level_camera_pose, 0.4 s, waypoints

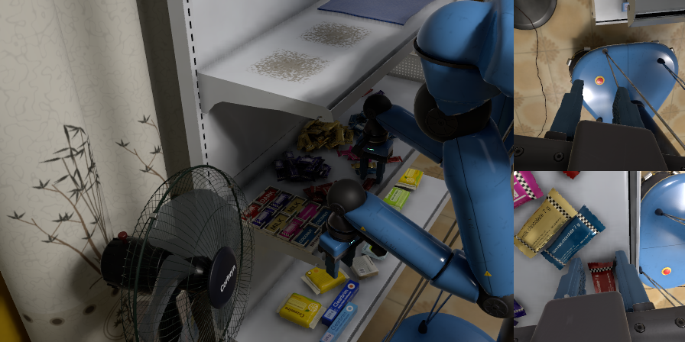R 286 943 1298, 0 100 0, 85 0 -52, 37. L 140 884 884, 0 99 17, 77 -11 63, 36. Base. Camera 1669, -3 57 82, 100 5 0
R572736575500600500585500448037 L535721471500599517577489563036 B500500500

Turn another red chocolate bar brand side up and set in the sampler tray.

R572737575500600500585500448037
